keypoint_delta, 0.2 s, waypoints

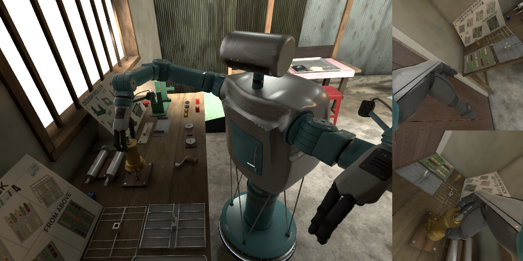R -280 466 624, 0 100 1, -18 1 -98, 52, tips 15 14 124, 22 81 125, 4 80 125. L 228 336 216, 0 100 0, 88 0 47, 96, tips 15 12 123, 21 -106 124, 4 -106 125. Base. Camera 642, -3 56 83, 100 6 0

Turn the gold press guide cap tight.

R499500499520501476481499523t501520497i499486498m500490498 L500500500 B500500500
